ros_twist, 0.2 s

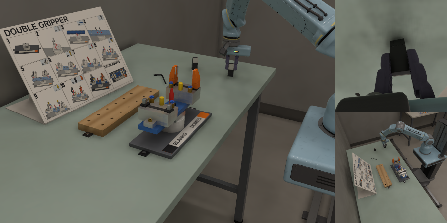R 530 -362 41, 0 0 -100, -97 -23 0, 21. Base. Camera 97 1002 549, 41 -79 -45, -88 -47 2

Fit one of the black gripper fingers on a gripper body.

twist: {linear: {x: 0.002, y: 0.062, z: 0.115}, angular: {x: 0.00, y: 0.00, z: 0.13}}
gripper: {position: 0.000}
cmd_vel: {linear: {x: 0.000, y: 0.000}, angular: {z: 0.00}}
